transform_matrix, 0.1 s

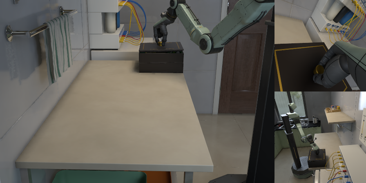R 109 -715 950, 0 4 -100, 13 -99 -4, 12, tips 20 33 149, 21 74 150, 9 54 76, -13 52 68. Base. Camera 1129 875 1332, -45 -83 -34, -88 48 0
matrix: 0.992 0.128 -0.004 0.109 0.128 -0.991 0.036 -0.715 0.000 -0.037 -0.999 0.950; gripper: 0.012; thumb: 0.020 0.033 0.149; index: 0.021 0.074 0.150; middle: 0.009 0.054 0.076; ring: -0.013 0.052 0.068
base: 0.000 0.000 0.000

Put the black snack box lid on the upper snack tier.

matrix: 0.992 0.128 -0.002 0.111 0.128 -0.992 0.019 -0.718 0.001 -0.019 -1.000 0.950; gripper: 0.000; thumb: 0.021 0.049 0.145; index: 0.023 0.059 0.146; ring: -0.013 0.051 0.068
